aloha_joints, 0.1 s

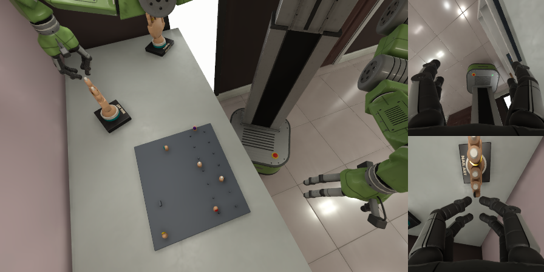R joints 63 61 6 39 131 131 106, 363 -758 190, -2 -3 -100, 80 -60 0, 12, tips 19 -15 146, 18 14 146, -18 14 146, -18 -14 146. L joints -11 12 40 60 122 145 -137, 562 105 102, 0 0 -100, 0 -100 0, 126, tips 18 74 147, 18 -74 147, -18 -74 147, -18 74 147. Torso joints 748. Base. Camera 752 -218 638, -47 -13 -87, -24 97 -1
[-0.186, 0.214, 0.696, 1.039, 2.128, 2.538, -2.399, 1.00, 0.018, 0.074, 0.147, 0.018, -0.074, 0.147, -0.018, -0.074, 0.147, -0.018, 0.074, 0.147, 1.093, 1.062, 0.098, 0.678, 2.280, 2.286, 1.850, 0.10, 0.019, -0.015, 0.146, 0.018, 0.014, 0.146, -0.018, 0.014, 0.146, -0.018, -0.014, 0.146, 0.748, 0.000, 0.000, 0.000]

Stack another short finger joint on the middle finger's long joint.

[-0.185, 0.213, 0.696, 1.039, 2.129, 2.538, -2.400, 1.00, 0.018, 0.074, 0.147, 0.018, -0.074, 0.147, -0.018, -0.074, 0.147, -0.018, 0.074, 0.147, 1.093, 1.062, 0.143, 0.675, 2.230, 2.360, 1.797, 0.20, 0.019, -0.022, 0.146, 0.018, 0.021, 0.146, -0.018, 0.021, 0.147, -0.018, -0.022, 0.146, 0.748, 0.000, 0.000, 0.000]
